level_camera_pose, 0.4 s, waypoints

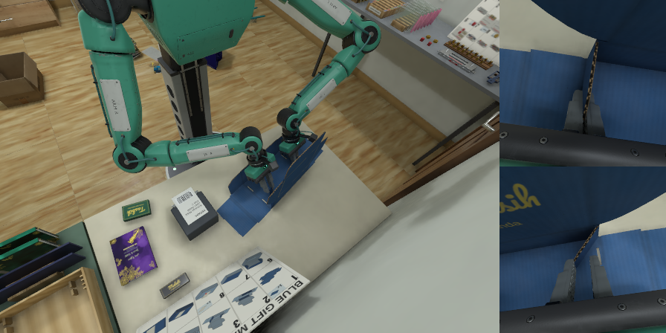R 136 741 360, 40 85 -36, -68 1 -74, 19. L 265 794 508, 32 89 -31, -70 0 -72, 2. Base. Camera 1613, 8 86 51, 100 -9 0
R534685340540585464432501426019 L566698377532589469430500428002 B500500500

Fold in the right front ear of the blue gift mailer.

R515676347525595479433501426009 L566701377530591470430499429000
